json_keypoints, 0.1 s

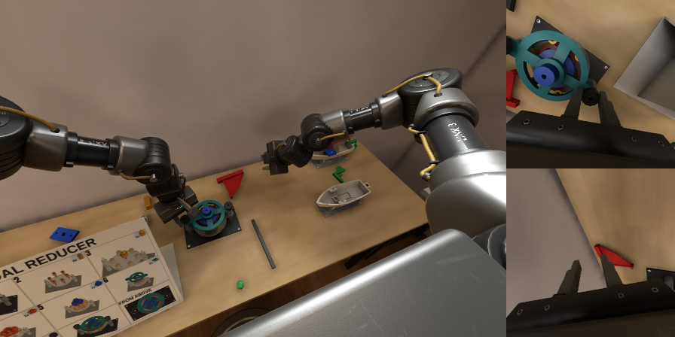R 601 -257 154, 62 16 -77, -78 16 -60, 37. L 495 71 107, 0 0 -100, -34 94 0, 29. Base. Camera 124 -28 713, 62 -23 -75, -35 -94 0
{"right": {"points": [526.5, -276.9, 246.1, 623.3, -262.0, 171.3, 578.8, -252.6, 137.1]}, "left": {"points": [495.4, 71.4, 227.5, 486.6, 94.3, 107.5, 503.2, 48.6, 107.4]}, "base": [0.0, 0.0, 0.000]}

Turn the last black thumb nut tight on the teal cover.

{"right": {"points": [526.5, -276.9, 246.1, 623.4, -261.9, 171.3, 578.9, -252.5, 137.1]}, "left": {"points": [495.5, 71.5, 227.3, 471.5, 92.8, 107.4, 518.6, 50.0, 107.3]}}
